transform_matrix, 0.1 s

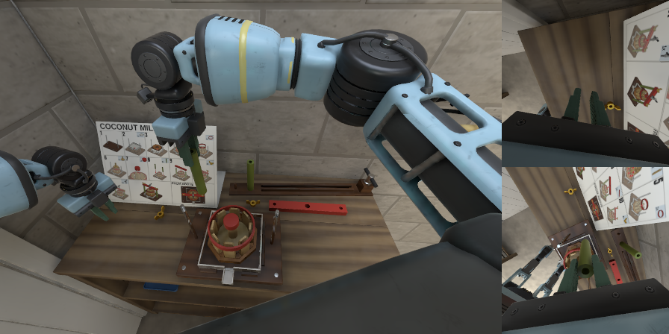R 510 20 313, 1 0 -100, 86 -50 0, 25. L 563 308 109, 0 1 -100, 73 -68 -1, 18. Base. Head -16 45. Camera 145 -22 617, 68 -19 -71, -27 -96 0
right matrix: 0.503 0.865 0.005 0.510 0.865 -0.503 0.000 0.020 0.003 0.005 -1.000 0.313; gripper: 0.025
left matrix: 0.679 0.734 -0.002 0.563 0.734 -0.679 0.009 0.308 0.005 -0.007 -1.000 0.109; gripper: 0.018
base: 0.000 0.000 0.000
head: -0.278 0.785

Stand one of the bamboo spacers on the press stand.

right matrix: 0.502 0.865 0.001 0.475 0.865 -0.502 0.001 0.054 0.001 0.001 -1.000 0.348; gripper: 0.000
left matrix: 0.679 0.734 -0.001 0.563 0.734 -0.679 0.008 0.308 0.006 -0.006 -1.000 0.110
